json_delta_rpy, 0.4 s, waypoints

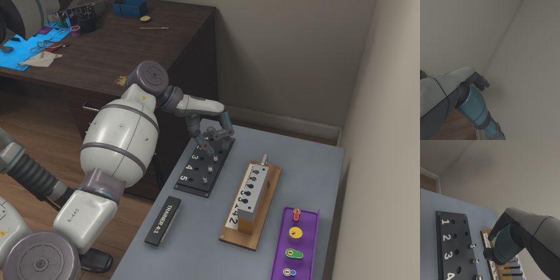R 667 115 927, 35 -29 -89, 79 61 11, 9, tips 21 37 153, 23 79 155, 9 54 93. L 613 532 1297, 78 -26 -57, -23 -96 14, 119, tips 21 13 152, 30 -130 154, 6 -130 154. Camera 884 -542 1642, -24 67 -71, 96 28 -6

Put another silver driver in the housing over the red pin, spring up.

{"right": {"position": {"x": -11.6, "y": 9.8, "z": -39.7}, "rotation": {"roll": 0.0, "pitch": 0.2, "yaw": 0.0}, "grip": 0.07, "thumb": {"thumb_x": 0.0, "thumb_y": 0.1, "thumb_z": 0.0}, "index": {"index_x": 0.3, "index_y": 0.6, "index_z": -0.2}, "middle": {"middle_x": 0.0, "middle_y": -0.2, "middle_z": -0.2}}, "left": {"position": {"x": 0.1, "y": -0.5, "z": 0.0}, "rotation": {"roll": 0.0, "pitch": 0.0, "yaw": -0.1}}}
